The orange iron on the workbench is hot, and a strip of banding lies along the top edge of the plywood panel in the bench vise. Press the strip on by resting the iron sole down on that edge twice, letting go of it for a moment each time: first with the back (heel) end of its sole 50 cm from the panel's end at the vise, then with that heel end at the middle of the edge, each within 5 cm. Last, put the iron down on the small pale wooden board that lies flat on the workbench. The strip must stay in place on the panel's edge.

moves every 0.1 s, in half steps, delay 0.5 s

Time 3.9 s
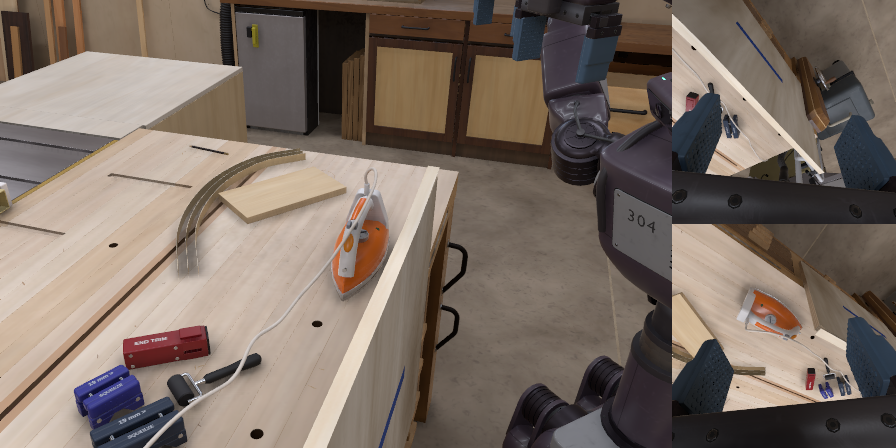C530 R577564542500600500545500411094e624560601 L568551434499600500546501411094e633535385

hold
R498504507500504500500
R494512521500514500500
R482530538500532500500e505526519
R465550552500552500496e491544530
R446566547499568498500e476546530
R432574533499578496500e471534521
R427574516501582494500e474510506
R427572503501584494495e482486491
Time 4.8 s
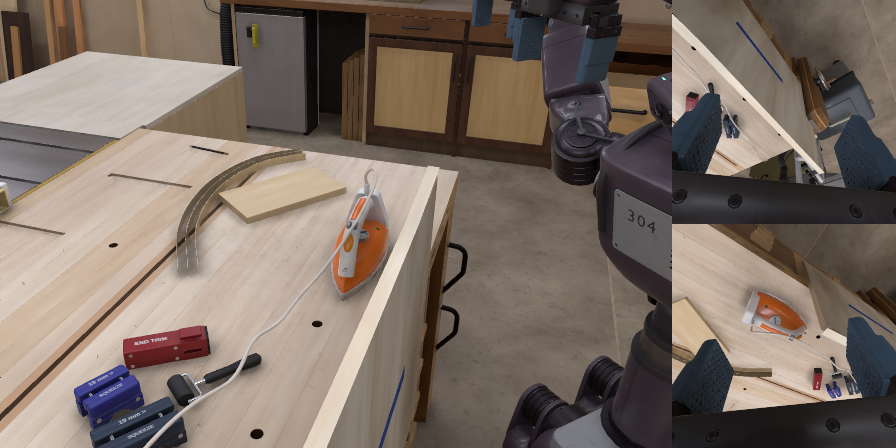C530 R576565545500600500539500408094e625561601 L568551434499600500546501411094e633535385

R427572493498584494500e468488493
R424574487496584495500e456494494
R422576481496586495500e453488490
R421576477495586497495
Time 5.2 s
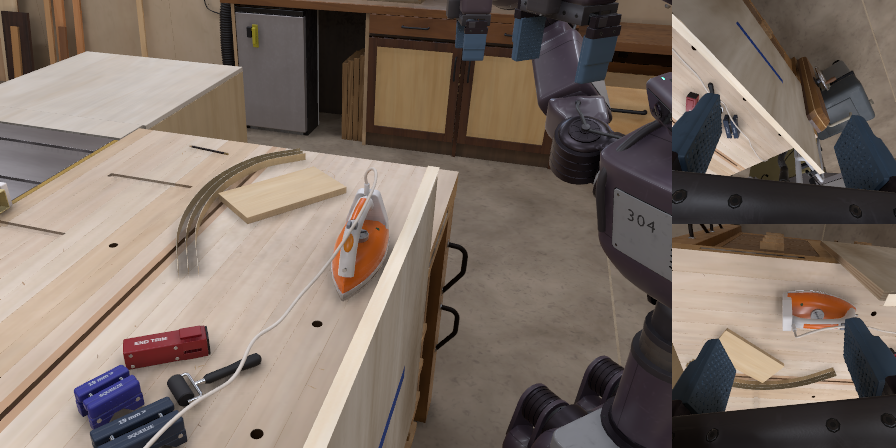C530 R564580553503600499488499401090e622570607 L568551434499600500546500411094e633535385

R419580471493584498500
R416586468493582498497
R414592465493576498500
R417596462494568499500
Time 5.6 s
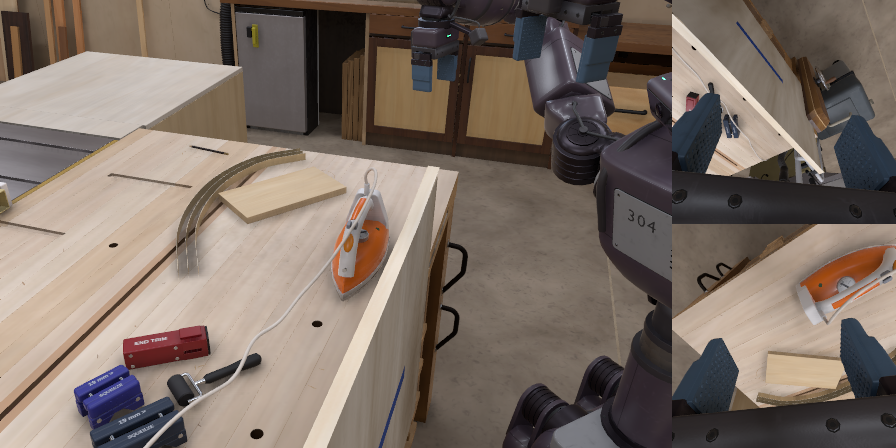C530 R548596552505600495433500426085e615568606 L568551434499600500546501411094e633535385

R428596466496558501500
R442592470497546503500
R459576479500532503500
R478554489500520503497
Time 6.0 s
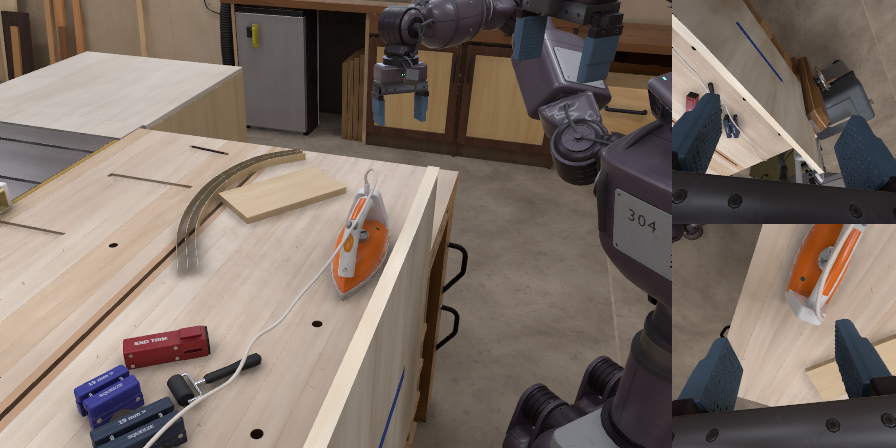C530 R529616545503599488401501484077e598567602 L568551434499600500546501411094e633535385

R493530495498510501497
R499510498500504500497
R500502500500500500497
R500500500500500500497
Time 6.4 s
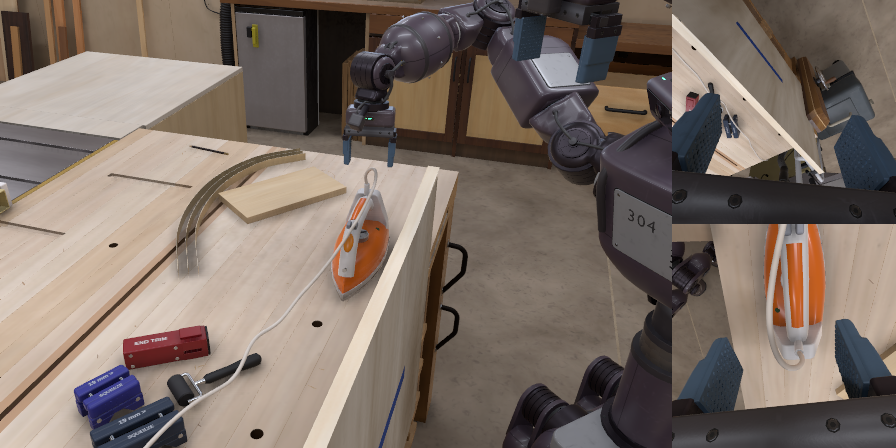C530 R517635539498599487402500519077e583574601 L568551434499600500546501411094e633535385

R500500500
hold
R500500500
hold
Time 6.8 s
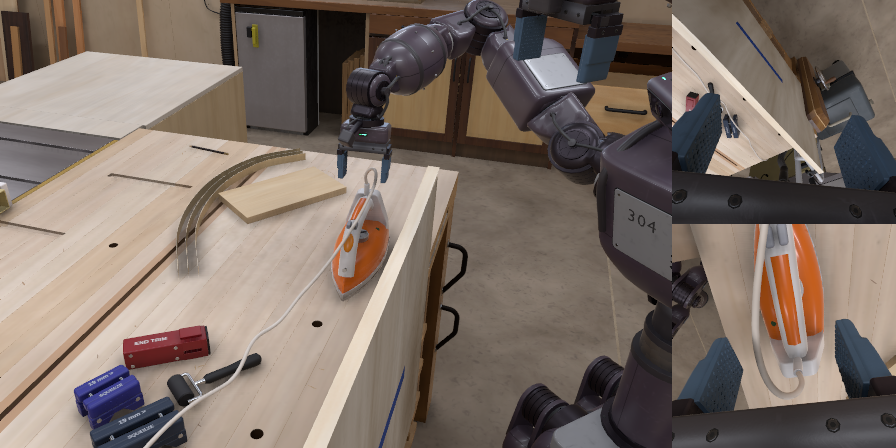C530 R516639539497599486403500524074e582575601 L568551434499600500546501411094e633535385

hold
R500502500
R500510500
R498522501500500500494
R497542503
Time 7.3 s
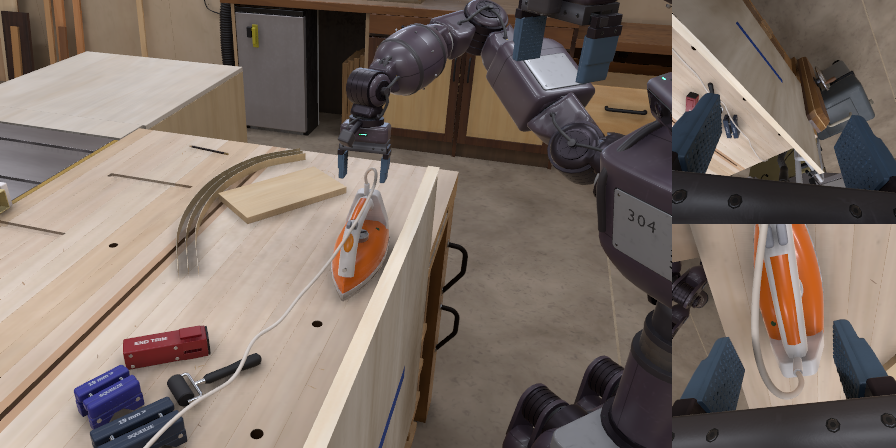C530 R516639539497599486403500524074e582575601 L568551434499600500546501411094e633535385

R497558503500502500491
R497568503
R497568503
R498562501
R498554501
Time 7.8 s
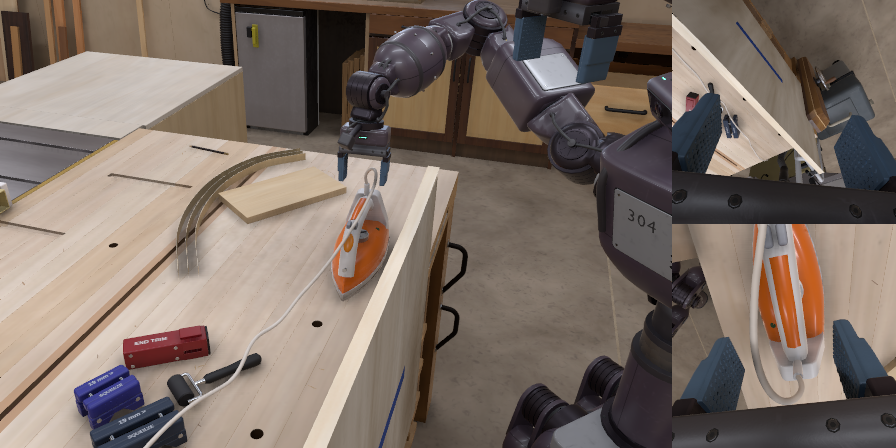C530 R516641539497599486403500524074e581576601 L568551434499600500546501411094e633535385

R495548504
R493544504497498500460
R493530504494498499460
R497512500493498501460
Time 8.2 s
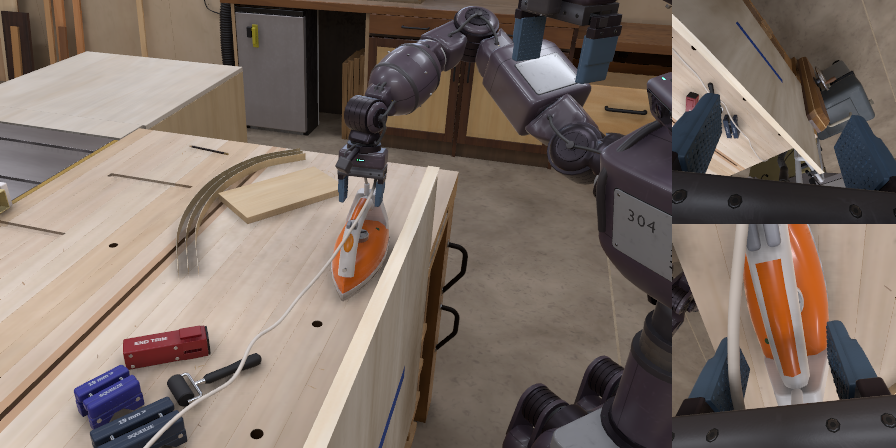C530 R515656539497599487403500525065e576581601 L568551434499600500546501411094e633535385

R501500502497500503461
R500502500497500503500
R500502500
hold
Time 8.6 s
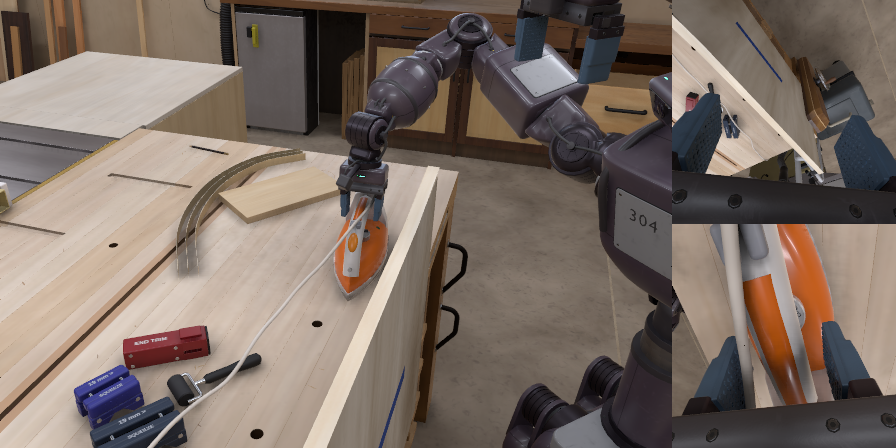C530 R515664539497599489403500526045e574584601 L567551434500600500546500411094e633535384

hold
hold
hold
hold
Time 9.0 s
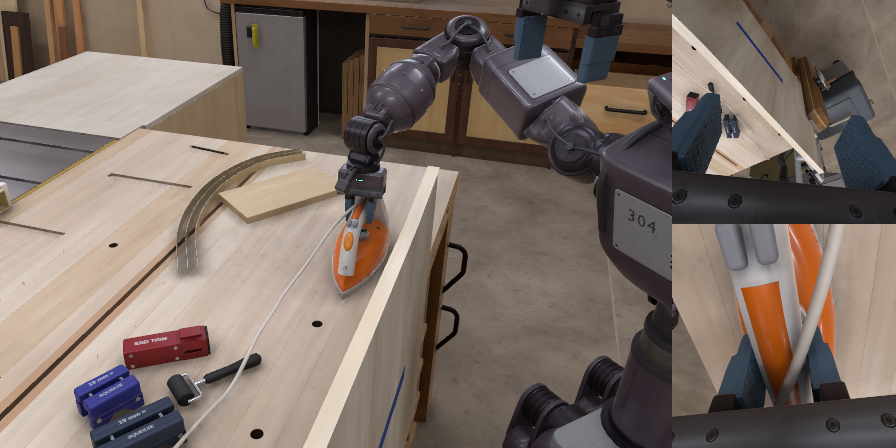C530 R515664540497599488403500525033e574584601 L568551434499600500546501411094e633535385

hold
hold
hold
hold
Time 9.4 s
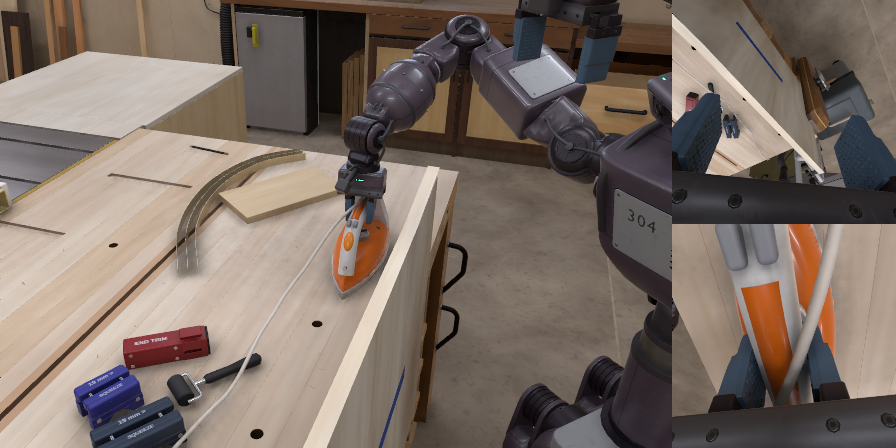C530 R515664540497599488403500525033e574584601 L568551434499600500546501411094e633535385

hold
hold
hold
hold
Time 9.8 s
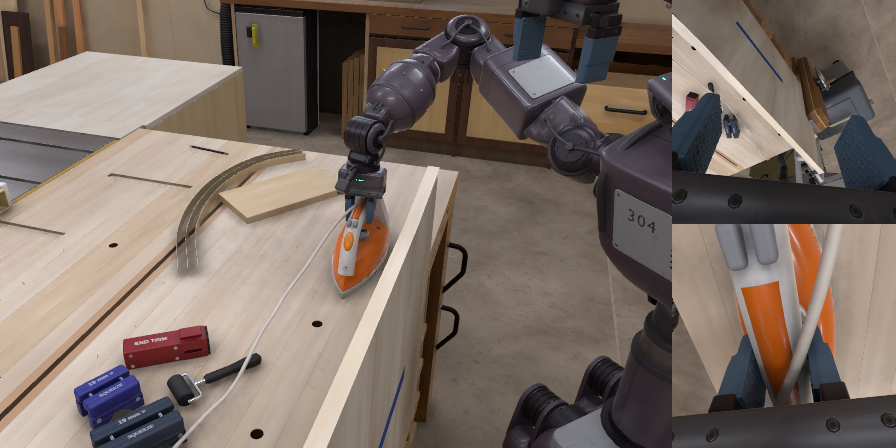C530 R515664540497599488403500525033e574584601 L568551434499600500546501411094e633535385

R499490498
R499476496
R500446490
R501416486
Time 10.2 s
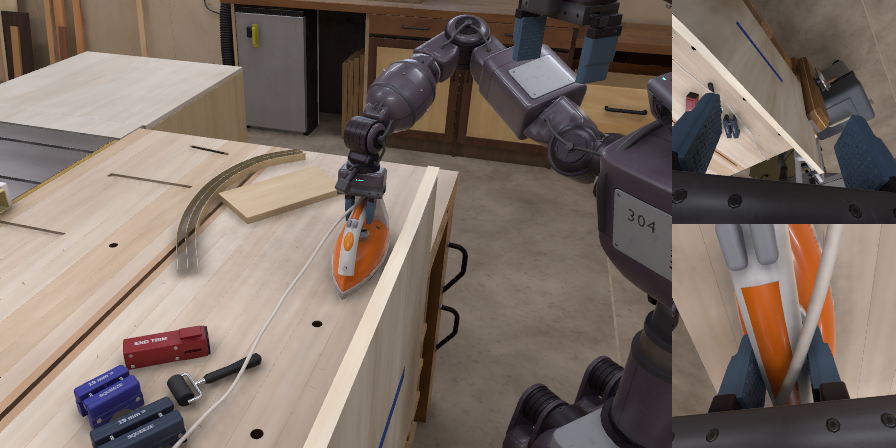C530 R515664540497599488403500525033e574584601 L568551434499600500546501411094e633535385

R505388481
R504382476
R500384469
R501390460
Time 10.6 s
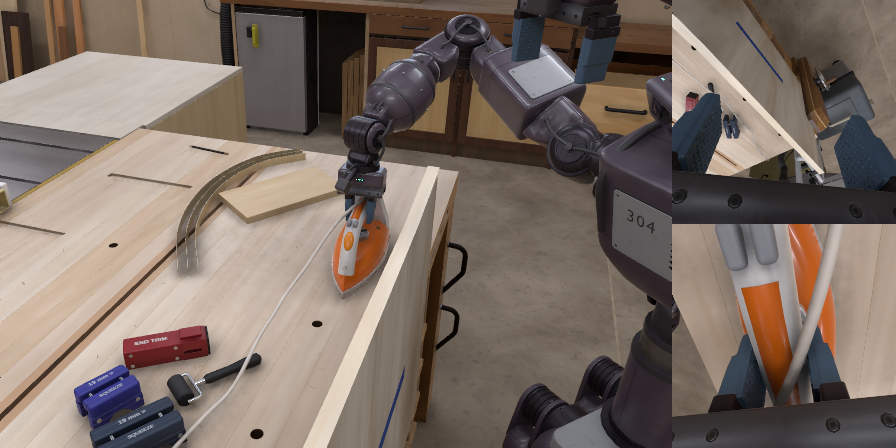C530 R515663539497599487403501525033e574583601 L567551434500600500546500411094e633535385

R503392453
R503394451500502500500
R502400443e424566477
R502404436e408564454
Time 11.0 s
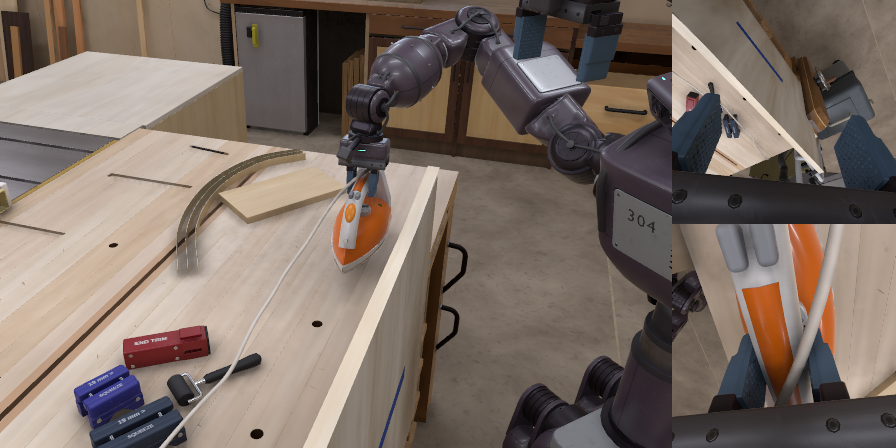C530 R515640534496599487403500525033e578579600 L568551434499600500546501411094e633535385

R502404423e399556431
R505408418e400540414
R505420415498500501500
R504426411e429498405
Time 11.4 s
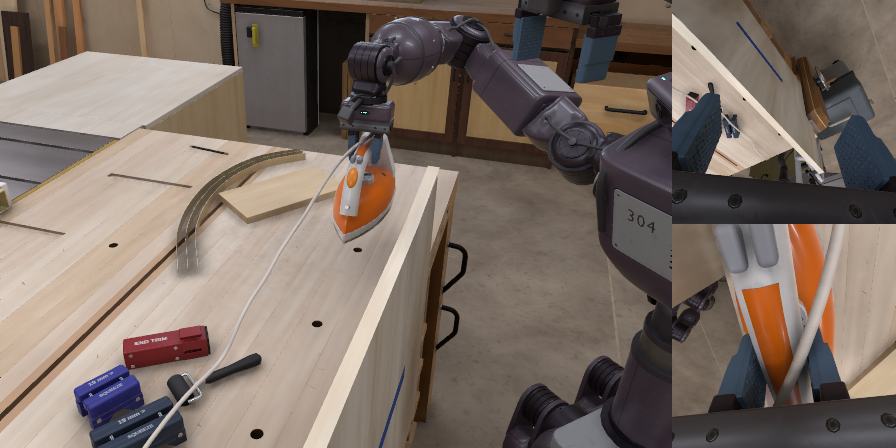C530 R516619525497599488404500526033e567589598 L568551434499600500546501411094e633535385

R505434405497502503500e449470410
R506440401e463456414
R507448396498500501500e471448412
R506456394e482440416
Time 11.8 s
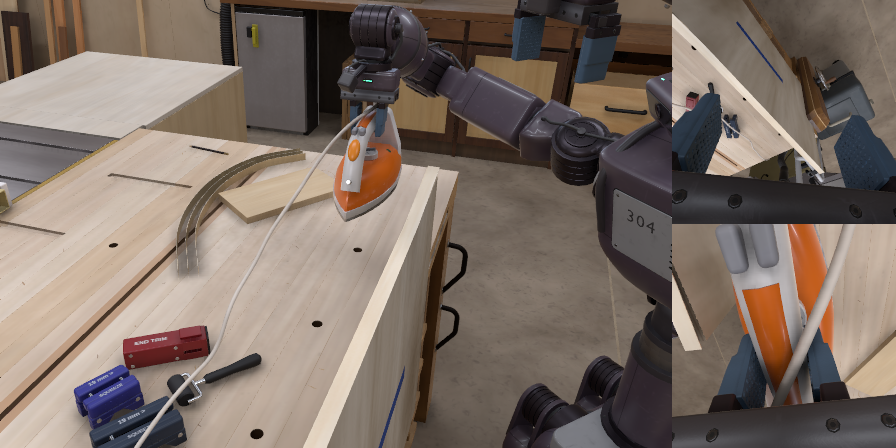C530 R516603511497599488404500527033e550597586 L568551434499600500546500411094e633535385

R504464392e492436421
R506470391498500501500e499434420
R505478390498502501500e505434418
R506484388e513434422
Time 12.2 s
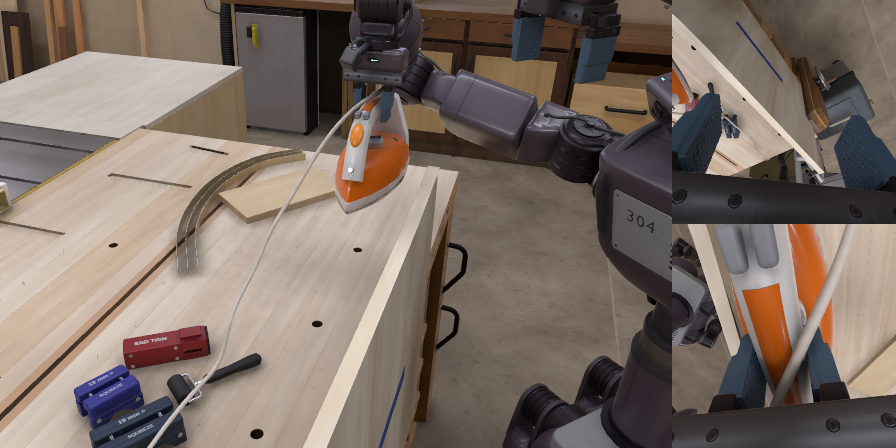C530 R517588489497599488404500528033e536590561 L568551434499600500546500411094e633535385

R505494390e511450416
R505500390e506472410
R502512389e501492403
R501520395e500504406
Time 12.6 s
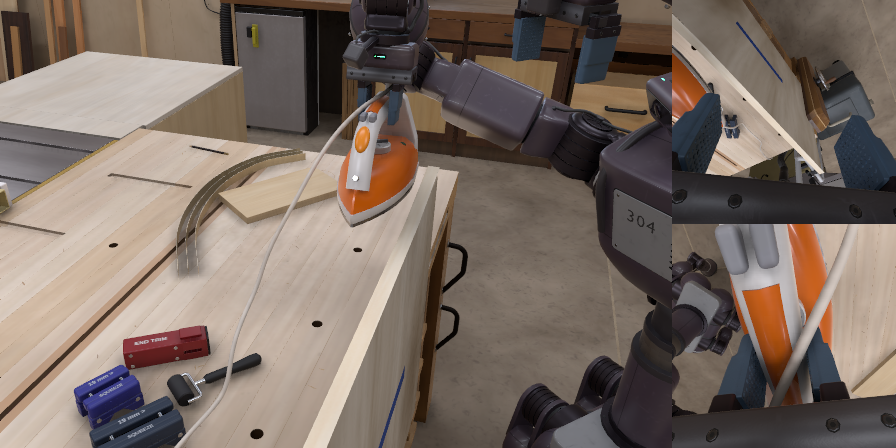C530 R517583468497599488404500528033e535580547 L568551434500600500546500411094e633535385

R501526411e502510423
R504526432e503508441
R502524459e500510466
R499520480e498510488
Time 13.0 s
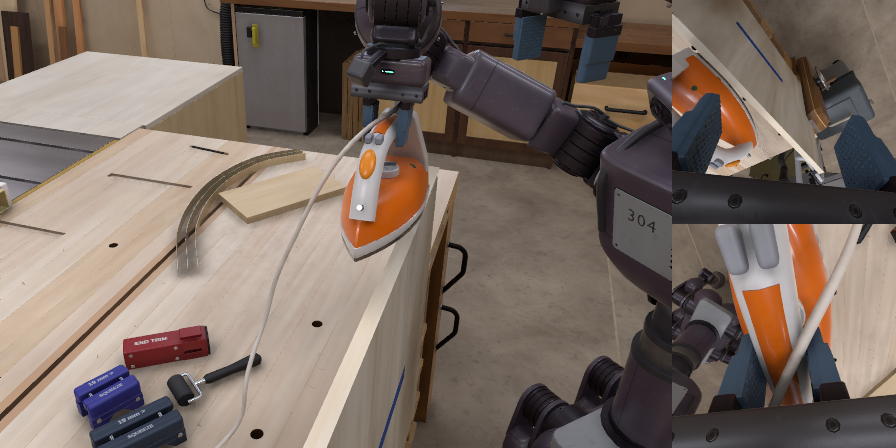C530 R518583442496599488404500529033e537569523 L568551434499600500546500411094e633535385

R499510496
hold
hold
R503492500
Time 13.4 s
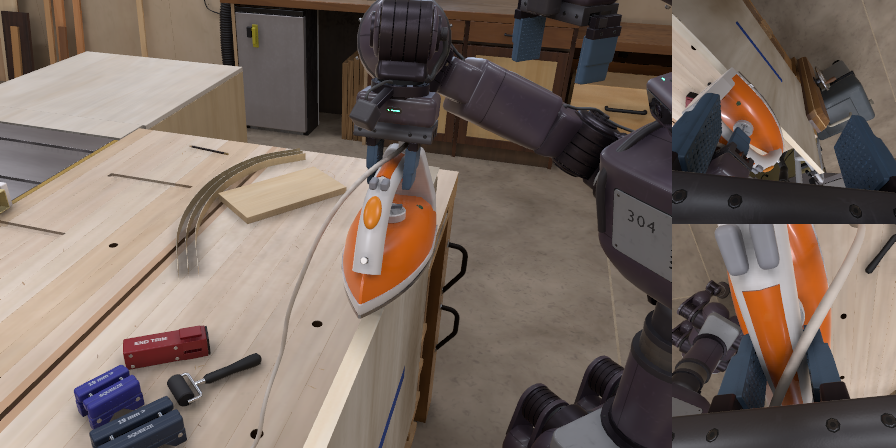C530 R519589425496599488404500529033e537571512 L568551434499600500546501411094e633535385

hold
hold
R500494500503502500500
R501496502506502501500
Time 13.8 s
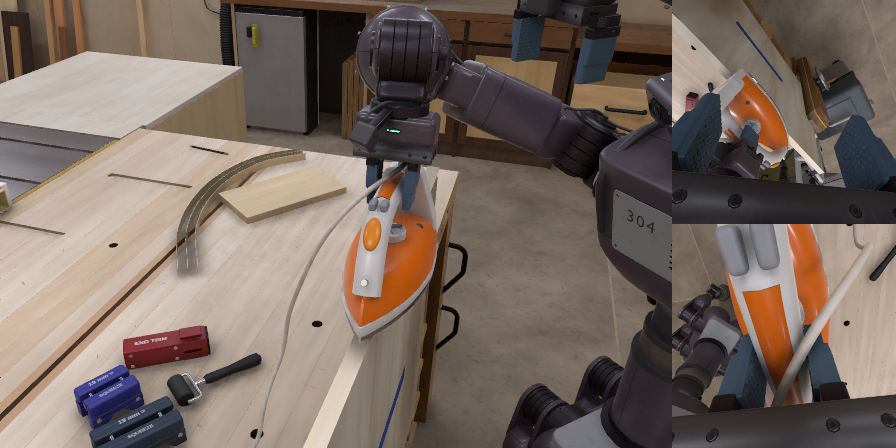C530 R519593423496599488404500529033e537572510 L568551434499600500546500411094e633535385

R501502502508502501500
R498504501511502501500
R497504500511502501500
R500500500507502502500
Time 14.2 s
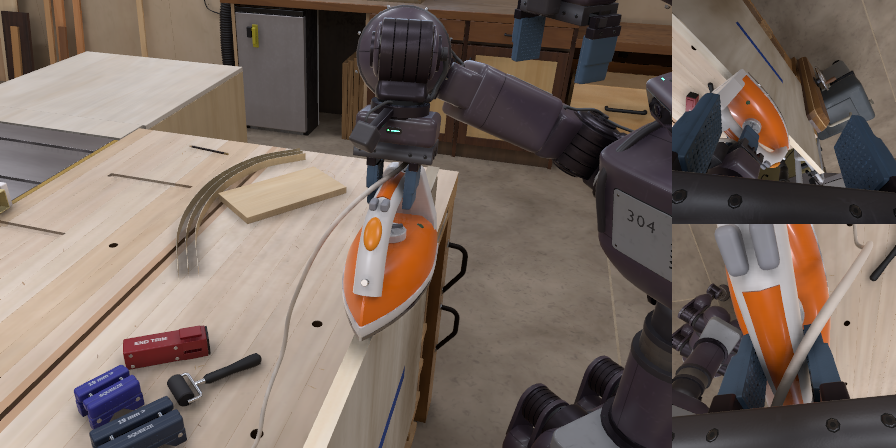C530 R519593423496599488404500529033e537573510 L567551434500600500546501411094e633535385

hold
hold
R501492502500500500500
hold
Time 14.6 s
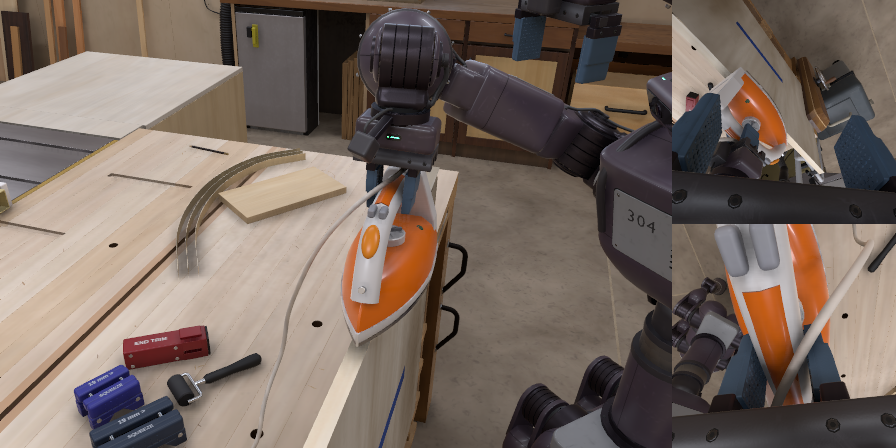C530 R518595423496600496405497530033e538572506 L568551434499600500546500411094e633535385

hold
hold
hold
hold
